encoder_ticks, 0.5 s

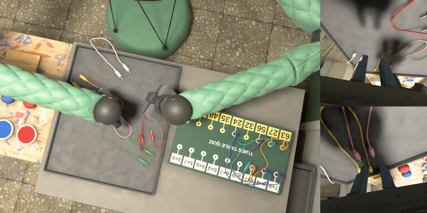R joints 103 34 -117 111 -79 99 15, 645 -172 68, -27 -45 -85, 85 -52 1, 26. L joints 84 43 -88 113 -69 71 124, 645 38 115, -28 -45 -85, 85 -52 0, 26. Torso joints 579. Base. Camera 801 86 1137, -13 0 -99, -1 100 0
3217,2432,721,3315,1147,3171,2221,26,2999,2542,1049,3339,1258,2851,3455,26,579,0,0,2048

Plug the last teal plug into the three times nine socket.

3218,2432,721,3315,1147,3171,2221,26,3030,2547,1080,3322,1309,2911,3414,17,579,0,0,2048
